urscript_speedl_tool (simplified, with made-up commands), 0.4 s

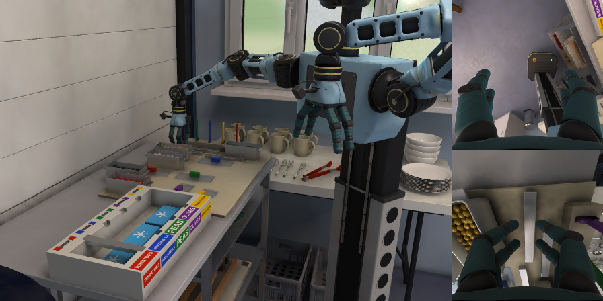R -194 566 1799, 0 100 -1, 38 0 93, 26, tips 19 -21 131, 19 21 131, -19 21 131, -19 -21 131. L 219 281 936, 0 100 0, -53 0 85, 112, tips 19 66 131, 19 -66 131, -19 -66 131, -19 66 131. Base. Camera 619, 0 32 95, 100 -1 0

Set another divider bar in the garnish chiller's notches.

right: speedl(in_tool([0.000, 0.002, 0.001, -0.01, 0.00, 0.00]), a=5)
right: rq_move(195)
right: set_thumb([0.000, 0.000, 0.000])
right: set_index([0.000, 0.000, 0.000])
right: set_middle([0.000, 0.000, 0.000])
right: set_ring([0.000, 0.000, 0.000])
left: speedl(in_tool([0.000, 0.000, 0.000, 0.00, 0.00, 0.00]), a=5)
left: rq_move(0)
left: set_thumb([0.000, 0.000, 0.000])
left: set_index([0.000, 0.000, 0.000])
left: set_middle([0.000, 0.000, 0.000])
left: set_ring([0.000, 0.000, 0.000])
set_base([0.000, 0.000, 0.000])
